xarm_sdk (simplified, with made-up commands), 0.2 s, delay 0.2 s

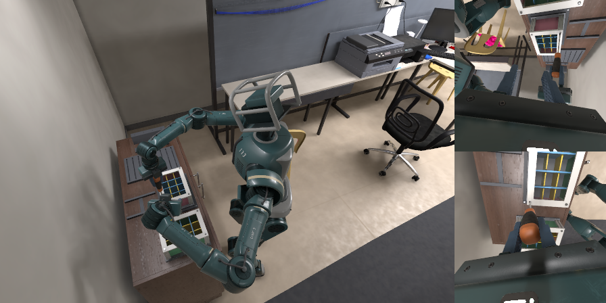R 506 107 1076, 1 -1 -100, -74 -67 0, 29. L 389 258 1161, 1 -71 -71, 100 1 0, 46. Base. Camera 141 758 1975, 4 -69 -72, -100 -6 -1
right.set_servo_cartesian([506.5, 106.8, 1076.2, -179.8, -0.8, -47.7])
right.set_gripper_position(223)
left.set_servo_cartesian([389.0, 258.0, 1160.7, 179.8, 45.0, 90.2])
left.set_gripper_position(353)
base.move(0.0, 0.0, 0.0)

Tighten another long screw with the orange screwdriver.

right.set_servo_cartesian([507.5, 106.9, 1077.2, -180.1, -0.6, -92.2])
right.set_gripper_position(2)
left.set_servo_cartesian([389.2, 258.1, 1160.5, 179.9, 45.0, 90.2])
base.move(0.0, -0.1, 0.0)
